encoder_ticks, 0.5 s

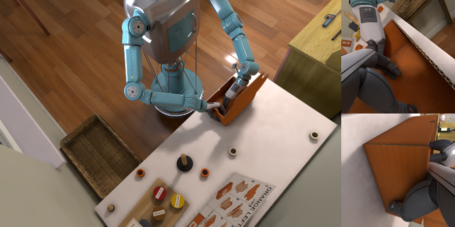R joints 43 42 -50 91 62 -35 -72, 593 -192 829, 70 -7 -71, 6 100 -4, 4, tips 15 38 123, 17 57 124, 4 57 125. L joints 65 -5 -52 43 69 -66 -59, 558 -66 824, 3 0 -100, -3 100 0, 66, tips 15 -7 124, 21 -87 126, 4 -87 125. Torso joints 293. Base. Camera 863 -659 2021, -37 23 -90, 70 71 -11
2542,2527,1479,3088,2754,1647,1231,4,15,38,123,17,57,124,4,57,125,2788,1989,1461,2539,2830,1298,1382,66,15,-7,124,21,-87,126,4,-87,125,293,0,0,2048

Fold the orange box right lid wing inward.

2622,2500,1464,3029,2840,1507,1250,15,14,30,123,16,63,124,4,64,125,2797,1980,1407,2487,2884,1342,1353,66,15,-7,124,21,-86,125,4,-87,125,293,0,0,2048
